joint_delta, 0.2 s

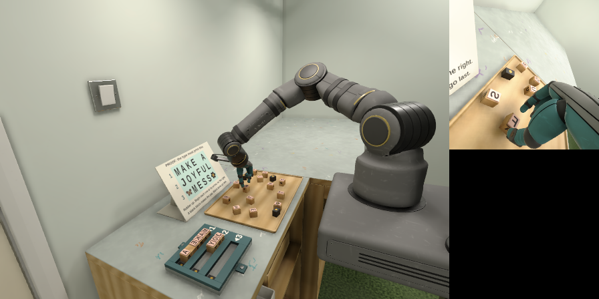R joints 44 65 51 96 90 -80 -38, 484 -140 43, 0 0 -100, -13 -99 0, 19, tips 12 18 104, 12 62 105, 5 37 62. Torso joints 573. Base. Camera 126 595 452, 49 -81 -31, -87 -49 -7

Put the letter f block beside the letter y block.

R487525482486487511514494t500504500i500495500m500500500 B500500500
